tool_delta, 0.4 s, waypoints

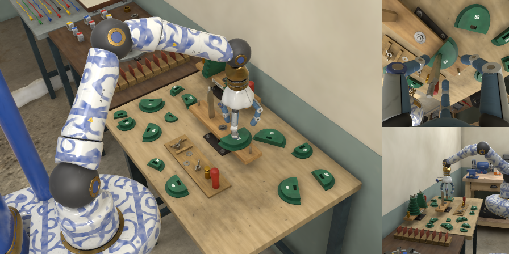R 52 916 1015, -1 100 0, 70 1 -72, 69, tips 0 -43 147, 37 21 147, -37 21 147. Base. Camera 1040, -7 67 74, 100 10 0

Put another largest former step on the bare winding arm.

R506501403500500489501t500500500i500501500m499500500 B500500500
